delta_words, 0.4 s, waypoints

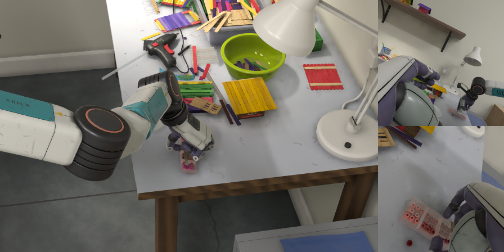R 38 1083 1012, -19 98 0, 98 19 0, 12, tips 17 24 104, 17 70 104, 7 33 78, -8 29 71, -17 31 62. L -448 876 1128, 72 25 -64, -69 33 -65, 93, tips 15 10 122, 21 -103 119, 4 -105 123, -13 -106 119, -28 -102 98. Camera 1097, 3 70 71, 100 -4 0

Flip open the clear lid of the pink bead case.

R right 7 down 1 away 2 ccw 4 tipright 11 close 1t500500501i500500501m500500500r500501499l500500501 L right 1
